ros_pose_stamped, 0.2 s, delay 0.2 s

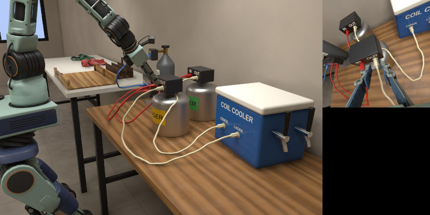R 482 -177 279, 64 12 -76, -14 -95 -27, 30. Base. Camera -205 -1123 542, 58 75 -32, 79 -61 -1
pose: {position: {x: 0.4817, y: -0.1770, z: 0.2793}, orientation: {x: -0.932, y: 0.110, z: -0.329, w: 0.105}}
gripper: {position: 0.0298}
base: {forward: 0.0000, left: 0.0000, turn_left: 0.000}

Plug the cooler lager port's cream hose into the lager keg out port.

pose: {position: {x: 0.4472, y: -0.1987, z: 0.3593}, orientation: {x: -0.933, y: 0.110, z: -0.328, w: 0.105}}
